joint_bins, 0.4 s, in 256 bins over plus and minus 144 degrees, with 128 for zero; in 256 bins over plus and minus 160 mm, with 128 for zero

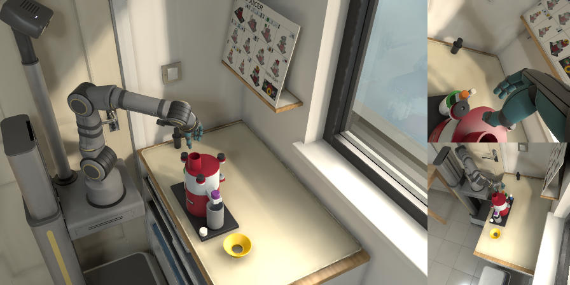R joints 43 -7 1 102 37 80 -86, 369 -133 285, -1 0 -100, 78 63 -1, 36, tips 12 15 104, 18 63 106, 3 63 105. Torso joints 495. Base. Camera -64 -1180 1177, 34 70 -62, 90 -44 0

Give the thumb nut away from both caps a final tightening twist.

127 135 130 125 124 112 145 114 128 128 128 128 128 128 128 128 128 128 128 128 128
